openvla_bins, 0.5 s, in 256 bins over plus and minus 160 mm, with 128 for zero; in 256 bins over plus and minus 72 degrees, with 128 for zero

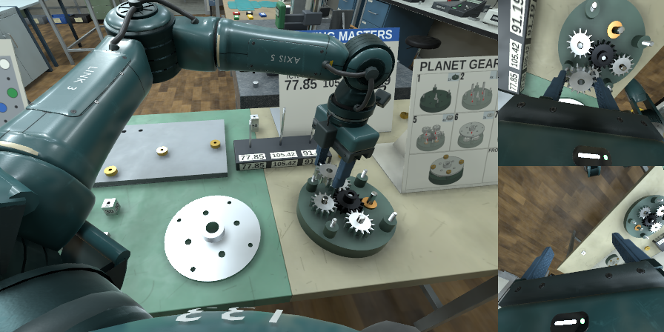R 430 30 130, 0 73 69, -86 -35 37, 110. L 159 9 471, 0 73 68, 33 65 -69, 54. Base. Head 30 43. Camera 445, 0 -73 -69

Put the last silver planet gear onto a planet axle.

128 128 128 128 128 128 255 201 147 127 128 128 128 101 128 128 128 128 128
